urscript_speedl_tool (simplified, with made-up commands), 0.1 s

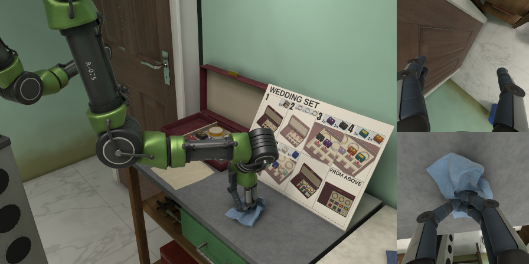R 103 698 832, 3 100 -4, 62 -5 -78, 0, tips 0 -12 144, 12 0 146, -12 -4 143. L -363 609 1396, 24 88 41, -44 48 -76, 126, tips 0 75 145, 12 -74 147, -12 -74 147. Camera 1514, -2 47 88, 100 4 0

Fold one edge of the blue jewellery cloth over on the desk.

right: speedl(in_tool([0.000, 0.003, -0.029, 0.00, 0.00, 0.00]), a=5)
right: rq_move(255)
right: set_thumb([0.000, 0.000, 0.000])
right: set_index([0.000, 0.000, 0.000])
right: set_middle([0.000, 0.000, 0.000])
left: speedl(in_tool([0.000, 0.000, 0.000, 0.00, 0.00, 0.00]), a=5)
left: rq_move(0)
left: set_thumb([0.000, 0.000, 0.000])
left: set_index([0.000, 0.000, 0.000])
left: set_middle([0.000, 0.000, 0.000])
